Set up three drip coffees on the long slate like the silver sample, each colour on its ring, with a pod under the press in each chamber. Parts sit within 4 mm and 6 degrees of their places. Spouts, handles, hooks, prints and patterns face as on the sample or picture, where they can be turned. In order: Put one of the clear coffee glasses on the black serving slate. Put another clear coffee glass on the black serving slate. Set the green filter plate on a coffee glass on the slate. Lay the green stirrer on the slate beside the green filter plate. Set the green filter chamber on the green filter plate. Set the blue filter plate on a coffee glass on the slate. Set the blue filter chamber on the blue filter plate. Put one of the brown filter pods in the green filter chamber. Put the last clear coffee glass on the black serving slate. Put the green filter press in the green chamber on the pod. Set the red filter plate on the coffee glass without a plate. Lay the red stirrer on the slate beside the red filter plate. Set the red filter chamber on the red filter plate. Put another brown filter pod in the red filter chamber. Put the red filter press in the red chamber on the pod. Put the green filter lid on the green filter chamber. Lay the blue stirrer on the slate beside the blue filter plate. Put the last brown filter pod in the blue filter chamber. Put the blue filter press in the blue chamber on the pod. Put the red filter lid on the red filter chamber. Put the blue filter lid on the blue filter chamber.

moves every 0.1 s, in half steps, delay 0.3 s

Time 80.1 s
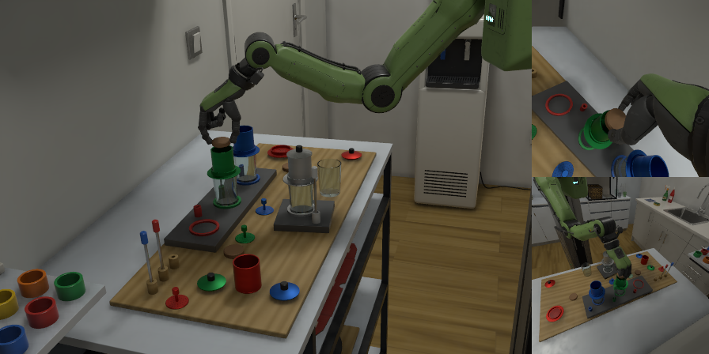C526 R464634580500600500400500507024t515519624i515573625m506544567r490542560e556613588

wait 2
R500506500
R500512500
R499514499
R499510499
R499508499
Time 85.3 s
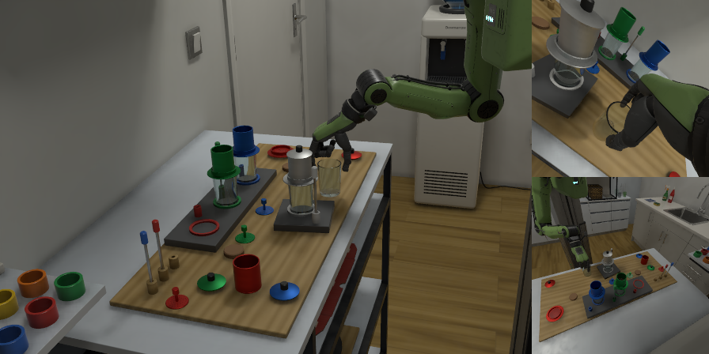C526 R527662594500600500402500520041t515509624i515585626m506544574r490540565e621630609

hold
Rt500504500i500495500
hold
Rt500499500i500499500
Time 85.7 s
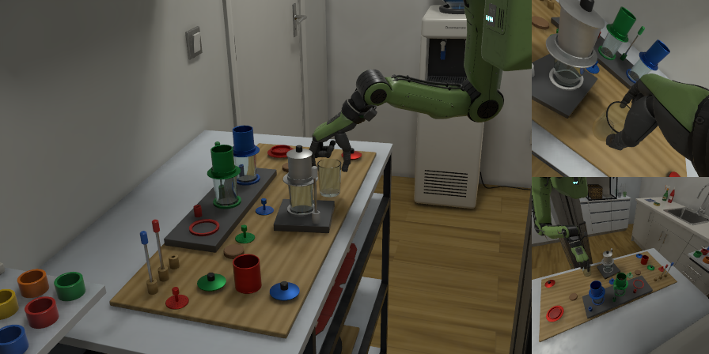C526 R527662594500600500402500520036t515511624i515581626m506544574r490540566e621630609

Rt500503500i500496500m500500499r500500499
Rt501507499i501493499m500500497r500500497
R500498500
R499484499500502500500t501508499i501492499m500500497r500500497
R491468497500504500500t500508500m500500497r500500497
R466456492m500500497
R438452487m500500497r500500497
R413448477500498500500
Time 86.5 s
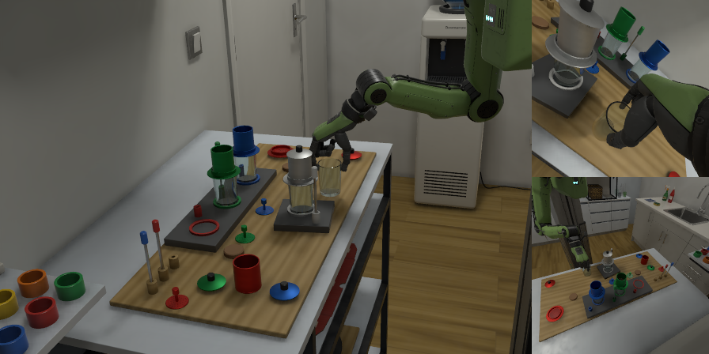C526 R527660594500600500402500521034t516512624i515580625m506544571r490540563e619630610

R403446470500492500500m500500497r500501497
R403446459500486500500
R406444453500482500500
R409444448500480500500m500501498r500501499
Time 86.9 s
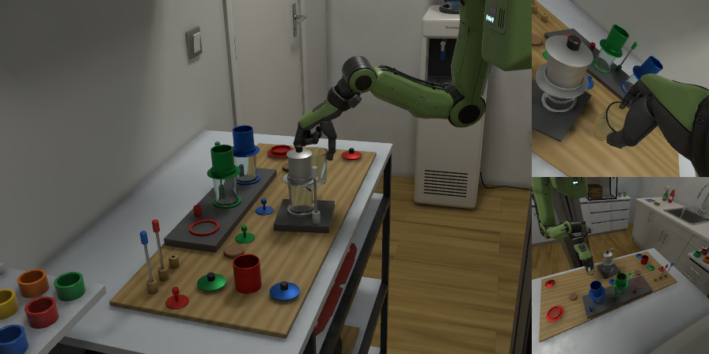C526 R511649590500600500402500520034t515512625i515580625m506544567r490541559e600632602

R411446442500478500500
R413456435499476501500
R411464431499476501500
R411480428499476501500
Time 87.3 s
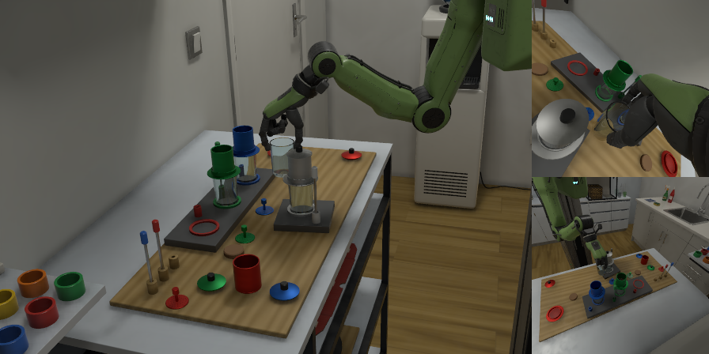C526 R494639581501600500400501508035t515512625i515580625m506544565r490542558e578627590

R411490425500476500500
R414506428501478501500
R417516433500482503500
R427532443500486503500
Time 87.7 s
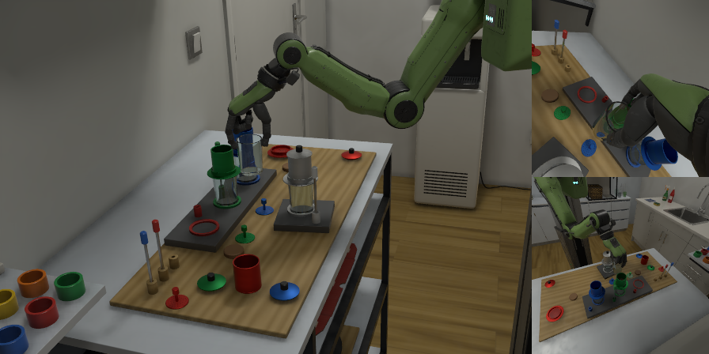C526 R476633567501600500400501491035t515512625i515580625m506545564r490542557e562618579

R437544453499490501500
R454566467
R469580478499498501500
R481574488
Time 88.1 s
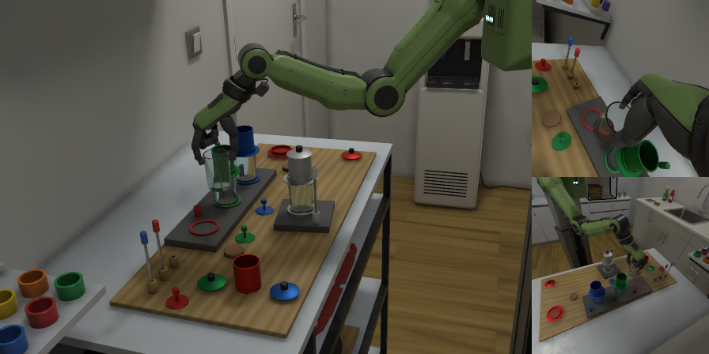C526 R460638554501600500402501478035t515512625i515580625m506545564r490542557e551607572

R487550493
R494526497
hold
hold
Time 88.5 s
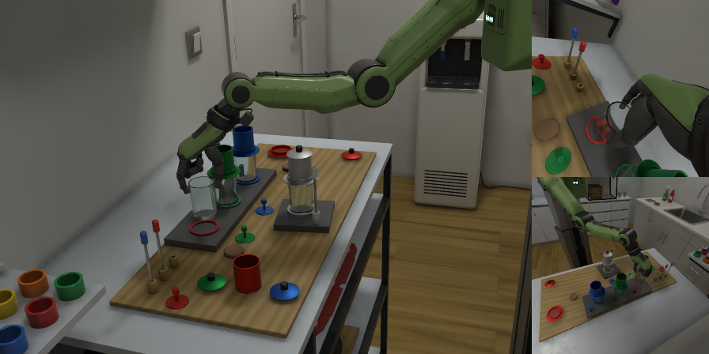C526 R453651550501600500403501476035t515512625i515580625m506545564r490542557e548603571

hold
R500504503
R500508503
R500512503
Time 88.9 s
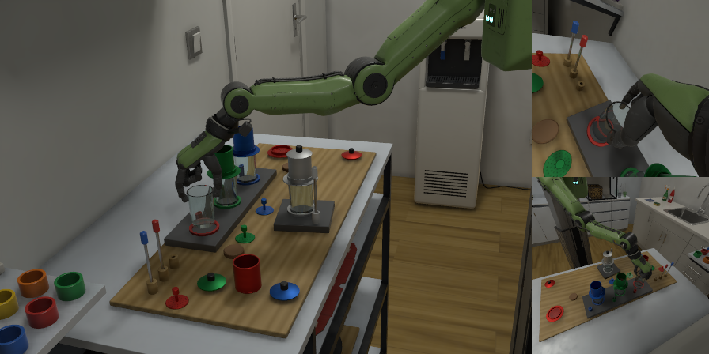C526 R453654549500600500403500477035t515512625i515580625m506545564r490542557e548603571

R501512501
R500510500
R500508500
R500506500
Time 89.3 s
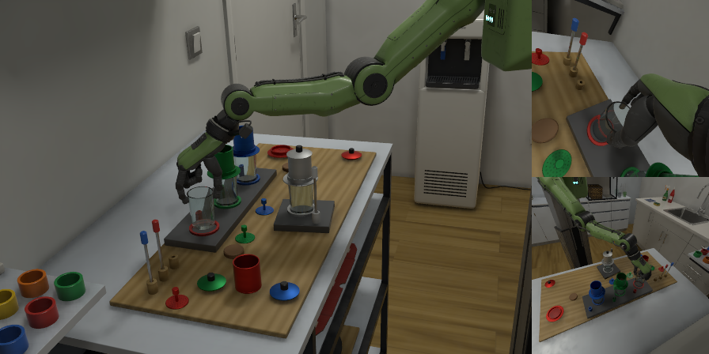C526 R453656550500600500403500477035t515512625i515580625m506545564r490542557e548603571

R500506500t501506500i500494500
Rt500502500i500498500
Rt500499500i500501500
Rt500498500i500502500
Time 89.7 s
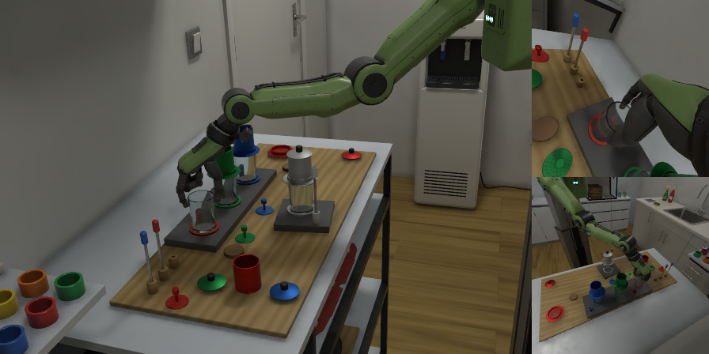C526 R453657550500600500403500477035t515512625i515580625m506545564r490542557e547603571

Rt500496500i500503500
Rt500495500i500504500
Rt500493500i500508500m500499504r500499504
Rm500500506r500499505
Rm500500506r500498506
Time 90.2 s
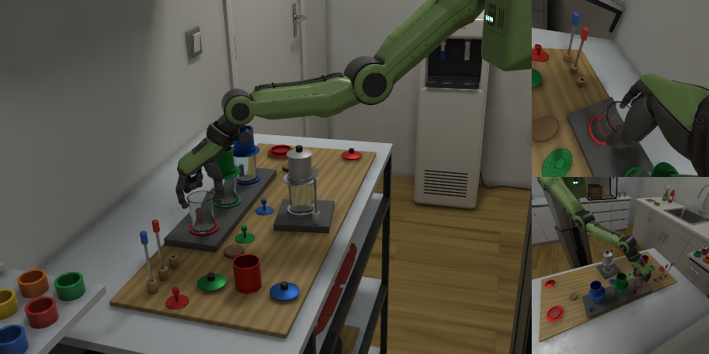C526 R453658550500600500403500477042t515508625i515585625m506545564r490542557e547603571

Rm500500506r500499505
R500498500
R500488500r500500502
R503478500t500503500i500496500m500500502r500500501
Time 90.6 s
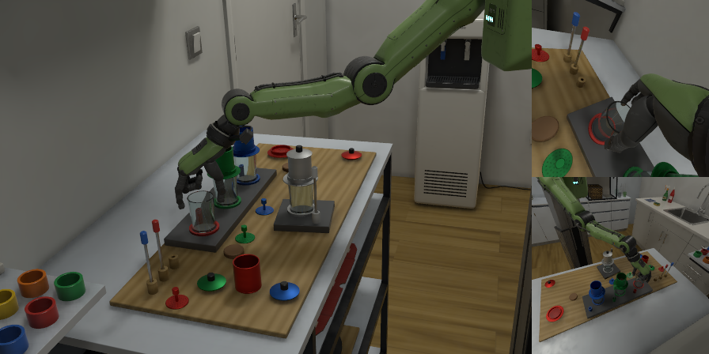C526 R453658550500600500403500477049t515504625i515590625m506544572r490540564e547603571

R511464497500498500500t500511500i500488500m500500501
R524458493500496500500i500488500
R541464489500494500500t500510500i500488500
R556476485500492500500t500509500i500505500
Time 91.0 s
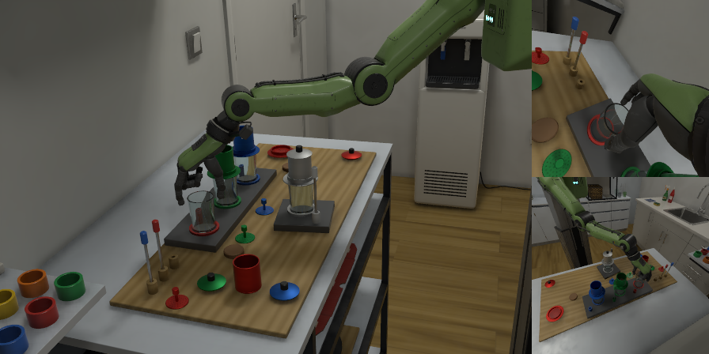C526 R454652549500600500403500476039t515509625i515583625m506544574r490540566e548604571

R570492482500488500500t500509500
R575504480500488500500t500509500
R568524482501490499500t500498500i500493500
R552538484500492497500t500500499i500486499m500500497r500500498
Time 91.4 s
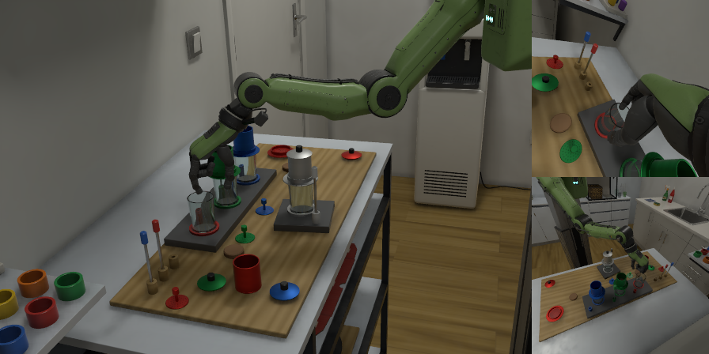C526 R464648547499600500404499471029t515519625i515583626m506544574r490540566e558613569

R530554490t500503500i500494500m500499500r500500501
R511560497500500500500t500504500i500495500r500500501
R503554500t500503500i500496500m500500502r500500501
R500538500t500502500
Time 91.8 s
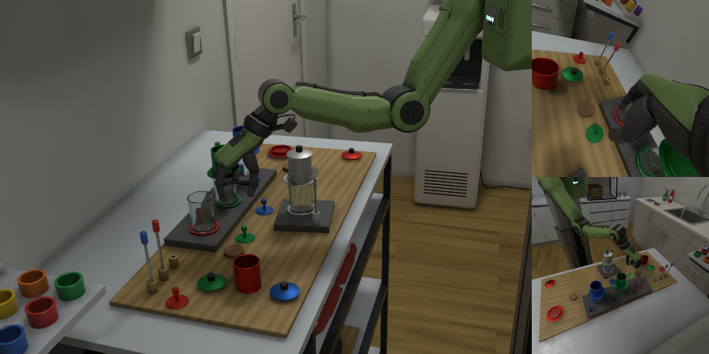C526 R475657544500600500406500465022t515523624i515575625m506543573r490540565e567620568

R500520500i500495500
Rt500503499m500500499
Rt500501500m499500500
Rt500504499i500496499m500500499
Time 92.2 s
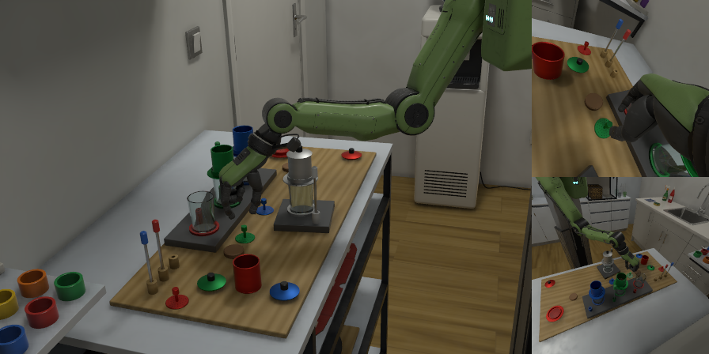C526 R475664544500600500406500466017t515525625i515571625m506543574r490540566e569621568

Rt500499501i500499500m500500501
R499510501500502500500t500499500
R499522501t500501500i500497500
R500530500t500504499m500500499
R500532500t500502500m500501500
R500526500t500503499i500497499m500500499
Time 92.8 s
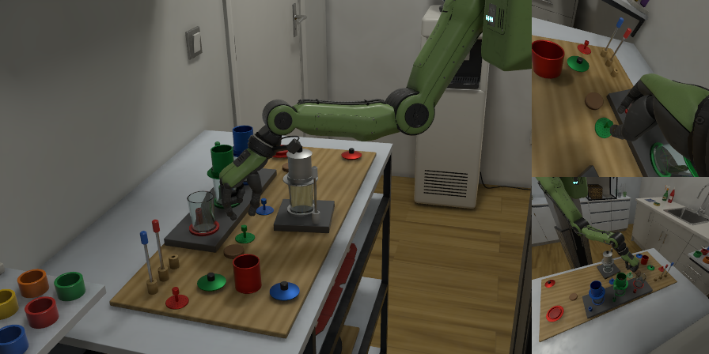C526 R475665544500600500406500467014t515526624i515569625m506543574r490540566e569621568

R500520500500502500500t500500501i500499500m500500501
Rt500502500i500497500m500500499r500500499
Rt500503499i500496499m500500497r500500497
Rt500499500i500501500m500501500r500500501
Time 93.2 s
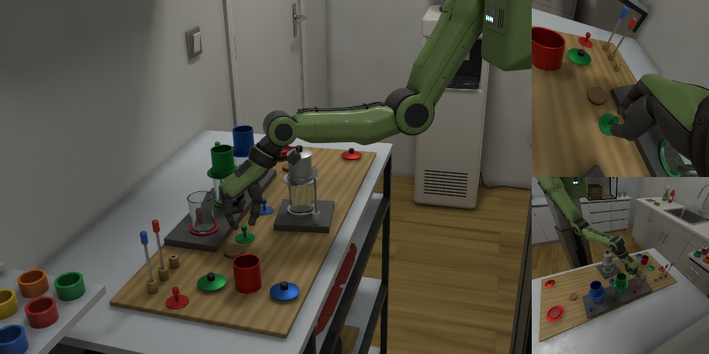C526 R475671544500600500406500467009t515530624i515564625m506543574r490540566e569621569

Rt499503501i500497501m500500501r500500501
Rt499502501i500499501
Rt500504500i500496500
Rt500506500i500494500
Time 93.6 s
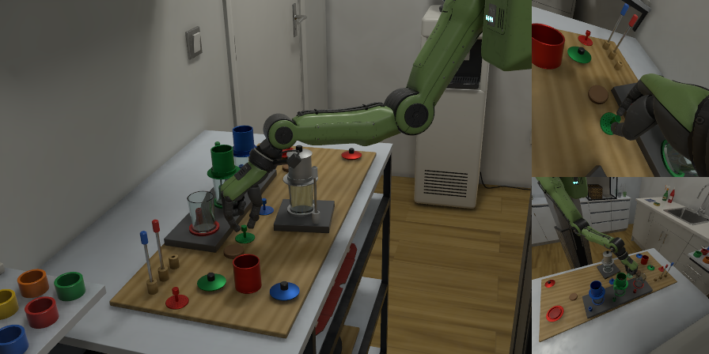C526 R475672544500600500405500467008t515530624i516563625m506544573r490540566e569621569

hold
Rt500501500i500499500
Rt501505498i501495498m500500499r500500499
Rm500500497r500500497
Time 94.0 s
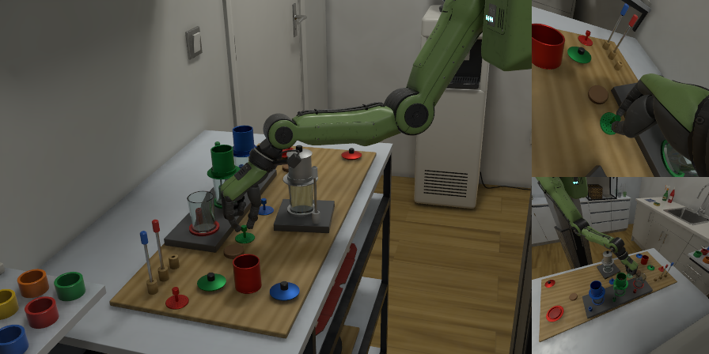C526 R475672544500600500405500467002t515534625i516559626m506543574r490540566e569621569

R499494499t500508498i501492498
R500480500t500508498m500500497r500500497
R499456501m500500497r500500497
R499434507m500500497
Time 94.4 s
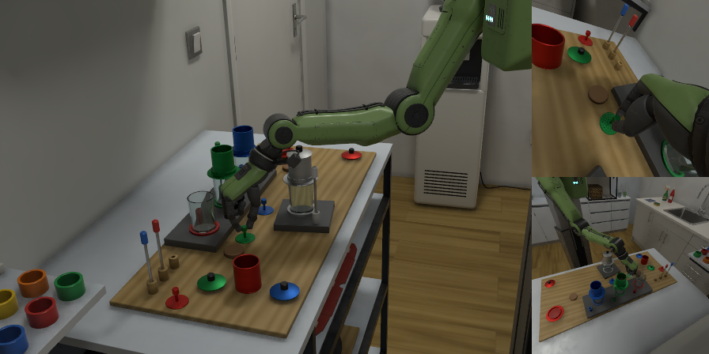C526 R475671544500600500405500467001t515535624i516558626m506544572r490540564e569621569

R495414514m500500497r500501498
R492402523500504500500r500501498
R491398530500508500500t501508498m500500498
R489396531500508500500
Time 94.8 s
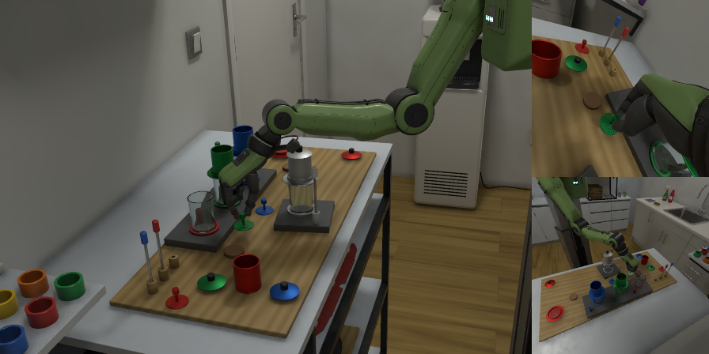C526 R475656546500600500405500468001t515535625i516558626m507544568r490541560e568620569

R489398534501510499500
R489402534501510499500
R485420544500516500500
R480444561500522500500
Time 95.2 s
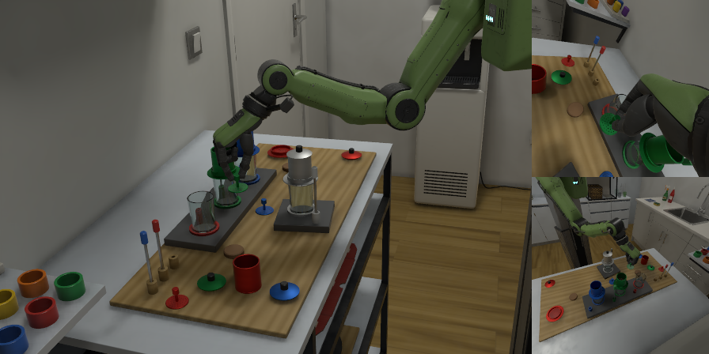C526 R473638552500600500404500473001t515536625i516558626m507544567r490541559e562617571

R476468580500528500500
R473488588500530500500
R476506582501528499500
R478516568500524500500
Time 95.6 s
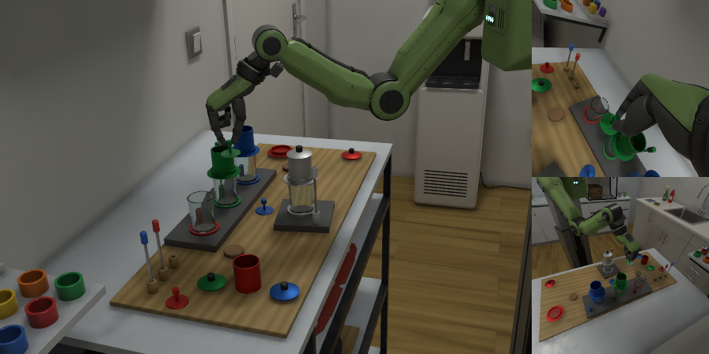C526 R469625564500600500401500487001t515536625i516558626m507544567r490541559e556613578

R484520551500518500500
R491520536500510500500
R495514520501506501500
hold
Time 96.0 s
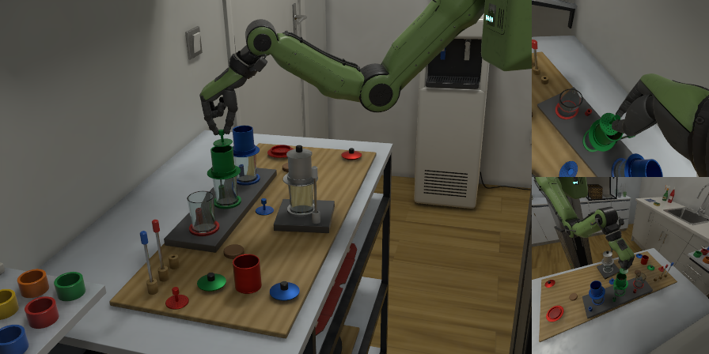C526 R464628579500600500400500506000t515536625i516558626m507544567r490541559e554611586

R500502503
hold
hold
R500504500
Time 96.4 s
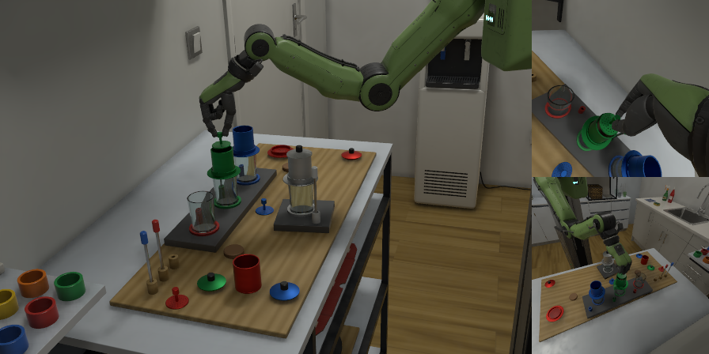C526 R464629580500600500400500507000t515536625i516558626m507544567r490541559e554612588

R499510501
R500514503
R501516501499500501500
R501520499
R501524499
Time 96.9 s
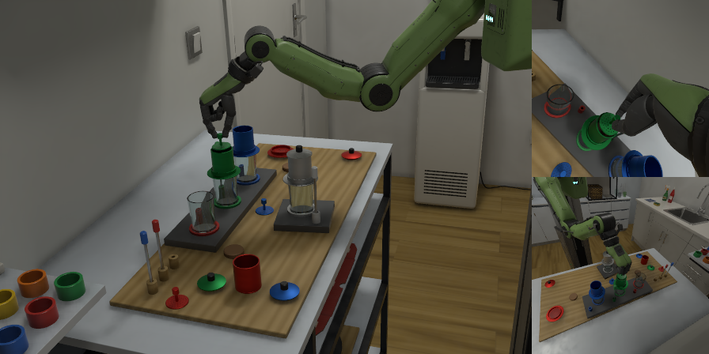C526 R464631581500600500400500507000t515536625i516558626m507544567r490541559e555612588

R500526500
R500522500
R500516500
R500512500t501505499i501494498
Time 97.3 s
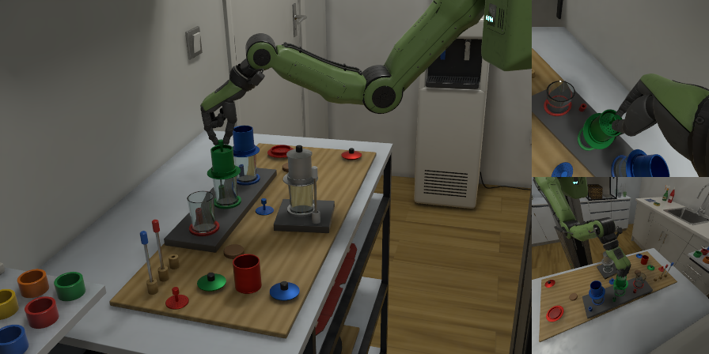C526 R464636581499600500400499507000t515536625i516558626m507544567r490541559e557614588

Rt500502500i500498500
Rt500499500i500501500
Rt500498500i500502500
Rt500497499i500503499
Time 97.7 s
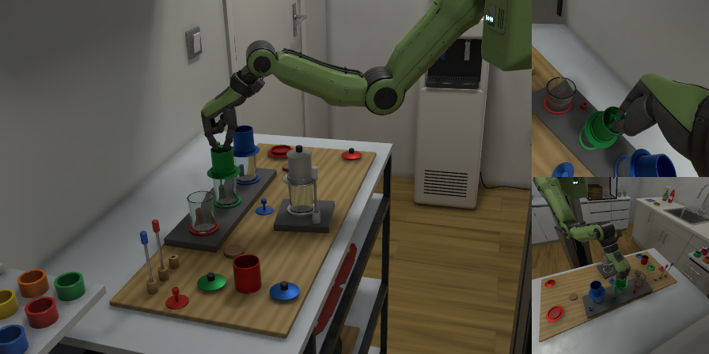C526 R464638581499600500400499507001t515535625i516558626m507544567r490541559e557614588

Rt500496500i499505500
Rt500497500i499505500m500500502r500499503
Rt500498500i499503500m500501504r500499505
Ri500501500r500499505
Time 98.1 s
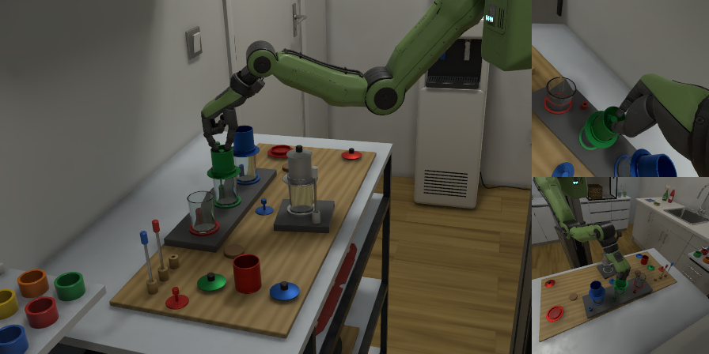C526 R464638581499600500400499507007t515531625i515562626m507544566r490541559e558614588

Ri500501500m499501504r500500504
R500498500
R500486500t501498500
R501470504500502500500t501495500i500504500m500500502r500500501
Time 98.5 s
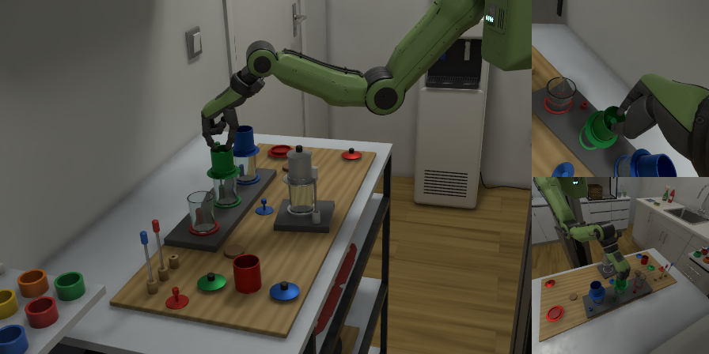C526 R464638581499600500400499507007t515531624i515563626m507545570r490540564e557614588

R510456524500508500500t500488500i499511500
R521454548500516500500t500481500i500519500
R532468573500526500500t500476500i500524500m500499501
R541486593500534500500t500482500
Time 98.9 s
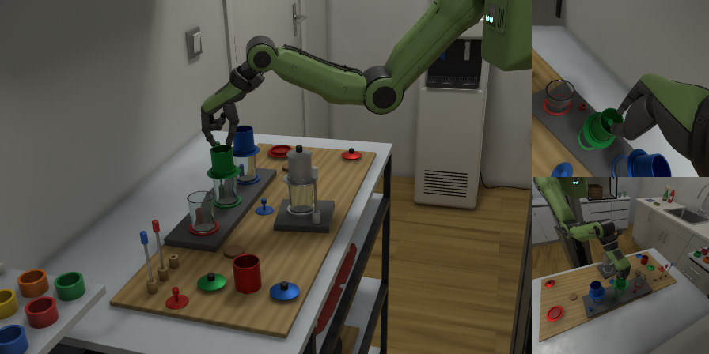C526 R465633582499600500400499510014t515526624i515567626m506545573r490540566e557614589

R545506603500540500500
R544516601500540500500
R543522597500540497500
R541522596500540497500
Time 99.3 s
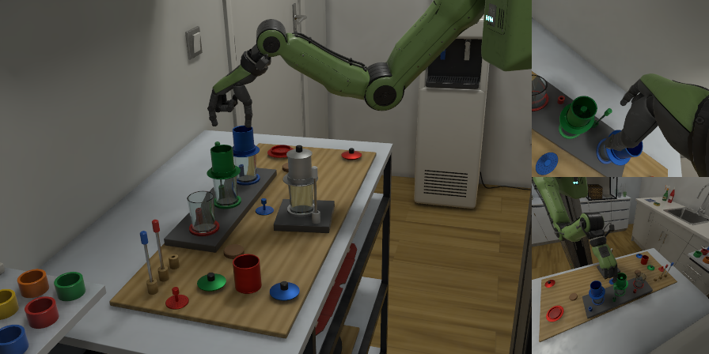C526 R473630602498600500406499535049t515503625i515590626m506544574r490540566e561615601

R541526593501540499500
R540530591500540500500
R540546588500538500500
R538562587500536500500
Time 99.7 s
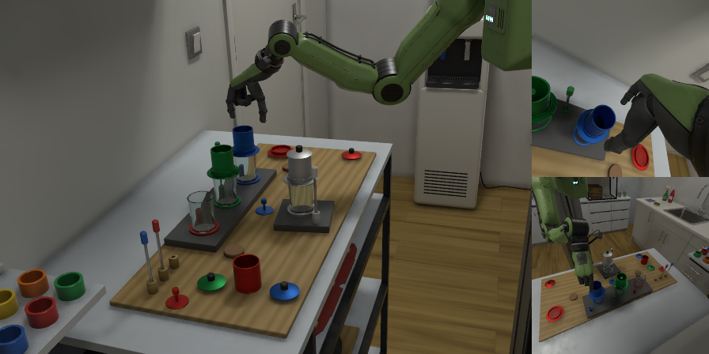C526 R481634619500600500418500557050t515502625i515591626m506544574r490540566e569616614

R540572586501534499500
R537572586501534499500
R537572586500534500500
R537570583500532500500
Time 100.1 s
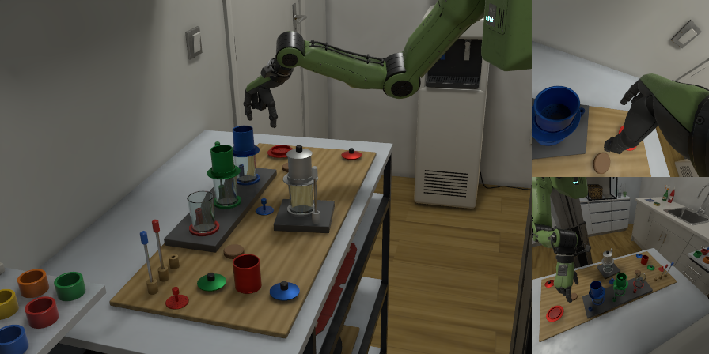C526 R489648639500600500438500578050t515502625i515591626m506544574r490540566e577616624

R535562576500528500500
R531552563500522500500
R522538546500516500500
R515524528500510500500
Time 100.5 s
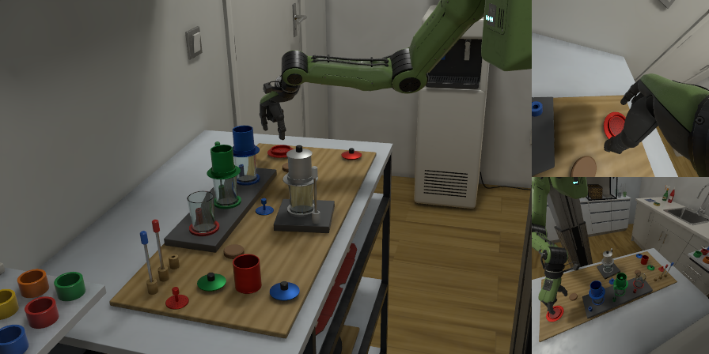C526 R495661653500600500454500589050t515502625i515591626m506544574r490540566e582615629

R506508514
hold
R501498501
hold
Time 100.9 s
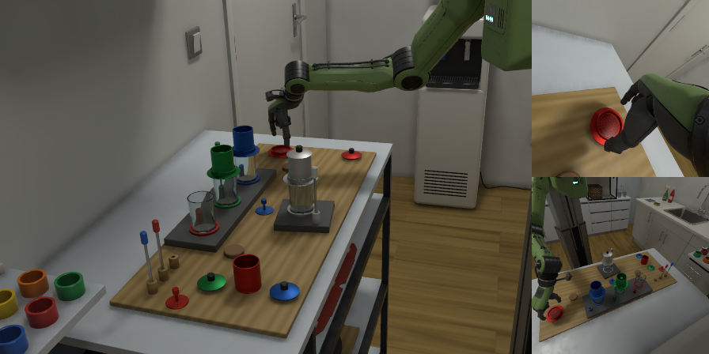C526 R498667660500600500462500593050t515502625i515591626m506544574r490540566e583615631

R500502500500498500500
R499512499500494500500
R500524497500490500500t500503500i500497500
R501532499500490500500r500500499
R501532499500490500500i500498500r499500500
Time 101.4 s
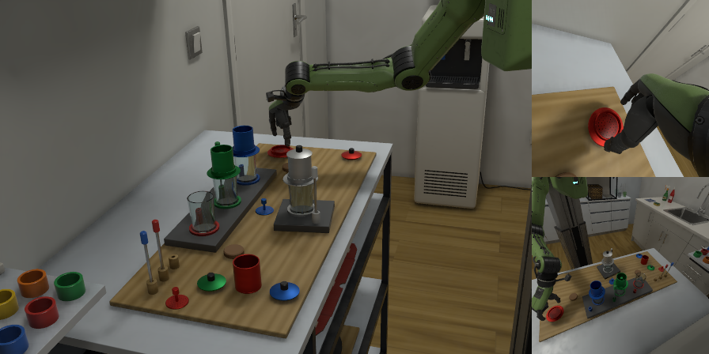C526 R498667660500600500460500592050t515502625i515591626m506544574r490540566e583615631

R500526500500490500500t500503500i500498500r500500499
R500520500t500507500i500493500m500500497r500500498
R499510499500496500500t500501500i500499500m500499500r501500500
R500504497t500499500i500501500m500500501r500500501
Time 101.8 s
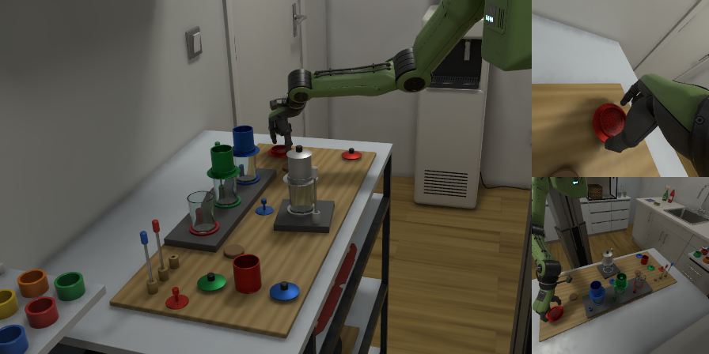C526 R499673660500600500454500589046t515505625i515588626m506544574r490540566e584616630

Rt500497500i500504500m500500502
Rt500503500i500497500
hold
hold
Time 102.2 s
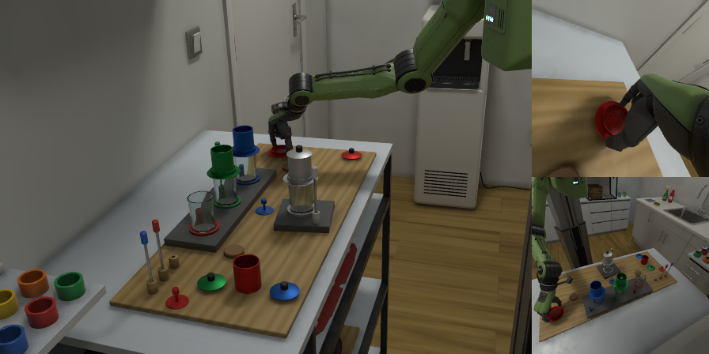C526 R498675660500600500452500588043t515507625i515587626m506543574r490540566e584616630

Rt500503500i500496500
Rt500504500i500501500
hold
Rt500499500
Rt500502500i500496500m500500499r500500499
R500498500t500506500i500492500m500500497r500500497
R500486500500504500500
R501470493500508500500m500500497r500500497
R507458470500504500500m500500497r500500497
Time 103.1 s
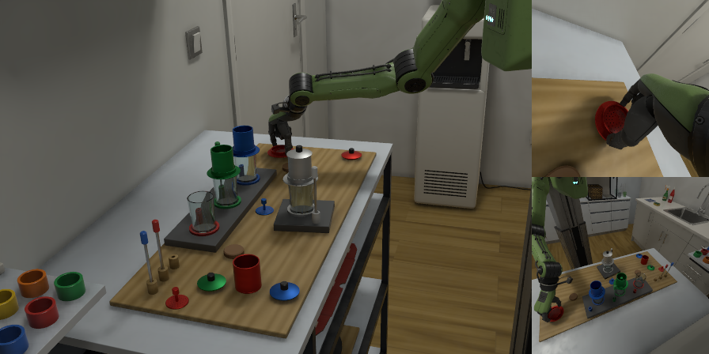C526 R499675660500600500452500588037t515511625i515584626m506544573r490540564e584616630

R510454443500494500500m500500497
R513454418500480500500m500500497r500500497
R514456402500470500500
R511458397500466500500m500500497r500501498
